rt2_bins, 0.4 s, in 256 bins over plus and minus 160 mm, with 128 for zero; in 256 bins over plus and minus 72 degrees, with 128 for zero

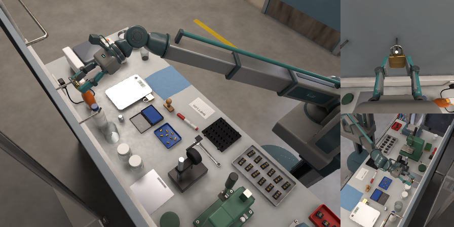R 550 931 479, -1 96 -30, 100 1 0, 39. Base. Camera -12 1018 1042, 44 -35 -83, -62 -79 0

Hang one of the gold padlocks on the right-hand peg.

0 128 147 125 144 128 128 176 128 128 128
